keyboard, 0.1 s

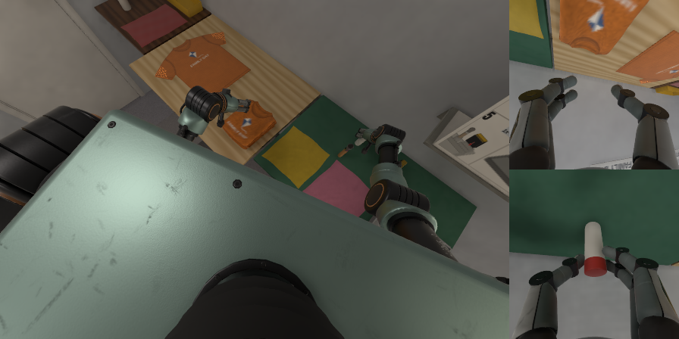R 544 741 411, 27 85 46, -86 0 51, 23, tips 0 -20 145, 12 19 146, -12 20 146. L -65 542 457, 31 71 64, -90 0 43, 50, tips 0 34 146, 12 -33 147, -12 -33 147. Base. Camera 817, 0 95 31, 100 0 0

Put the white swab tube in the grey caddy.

R> r10 x15
